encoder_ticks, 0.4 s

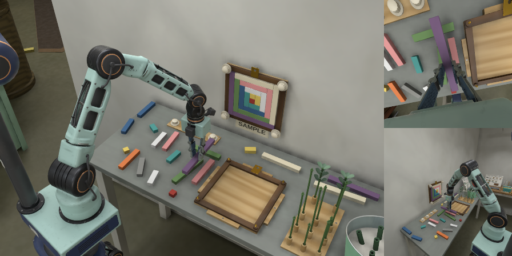R joints -14 33 -30 105 22 48 -38, 506 -78 97, 0 0 -100, 19 -98 0, 23. Torso joints 379. Base. Camera -318 -863 1205, 54 53 -65, 68 -73 -3
1888,2426,1706,3240,2296,2589,1620,23,379,0,0,2048

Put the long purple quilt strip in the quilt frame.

2024,2468,1696,3195,2323,2603,1477,14,379,0,0,2048
